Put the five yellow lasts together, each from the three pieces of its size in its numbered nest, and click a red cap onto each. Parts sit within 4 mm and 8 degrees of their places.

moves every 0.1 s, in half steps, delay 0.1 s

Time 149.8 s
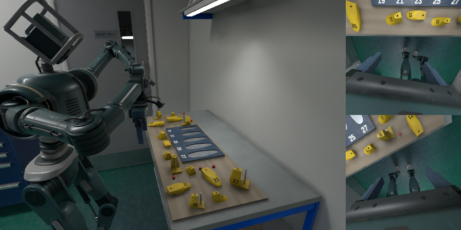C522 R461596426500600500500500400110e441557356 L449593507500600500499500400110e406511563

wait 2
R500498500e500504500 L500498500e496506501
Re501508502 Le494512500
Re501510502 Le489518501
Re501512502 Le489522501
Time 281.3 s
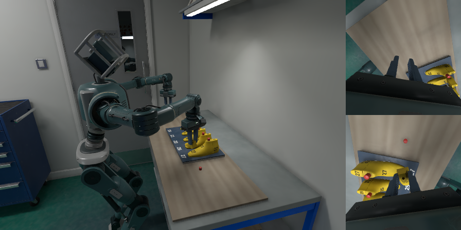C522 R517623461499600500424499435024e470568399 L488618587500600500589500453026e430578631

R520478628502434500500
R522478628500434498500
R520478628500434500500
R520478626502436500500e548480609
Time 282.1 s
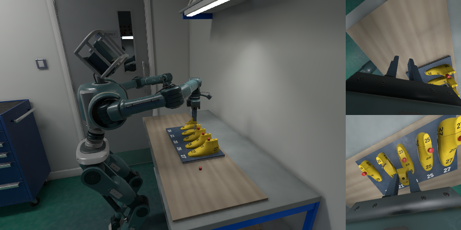C522 R526614515498600499508499400024e495560443 L488618587500600500589500453026e430578631

R515526586502480500500
R511538548
R506538516500498498500
R502524500
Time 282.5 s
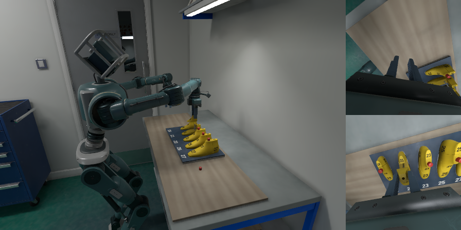C522 R528619530498600500521500402024e497563462 L488618587500600500589500454026e430578631

R500508498
hold
hold
R502506498500502500500
R502512498500502498500
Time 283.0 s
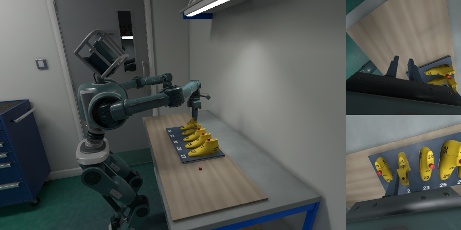C522 R528621530499600500521500402024e497564462 L488618587500600500589500453026e430578631

R502516500
R502518500
R500522500
R500526500
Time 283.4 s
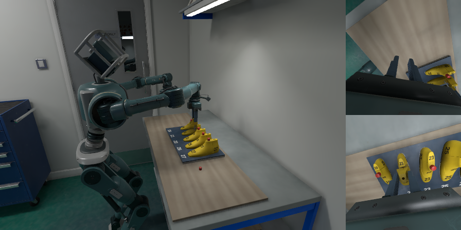C522 R528624530500600500520500402024e497566461 L488618587500600500589500454026e430578631

R500540500
R500550500
R500540500
R500520500
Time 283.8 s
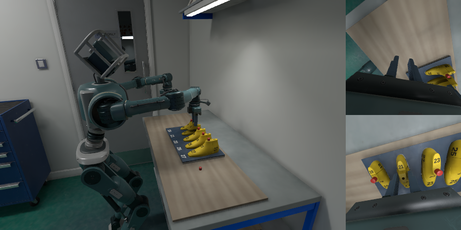C522 R529633530500600500520500402024e498570462 L488618587500600500589500454026e430578631

R500506500
R500502500500500500513
hold
hold
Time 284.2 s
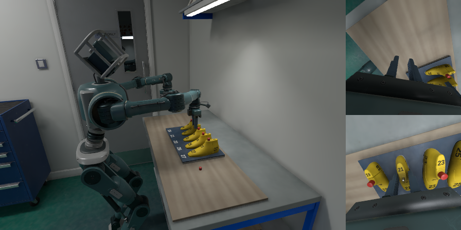C522 R529635530500600500520500402029e498571462 L488618587500600500589500454026e430578631

hold
R500494500
R500470500
R500442494e496464494
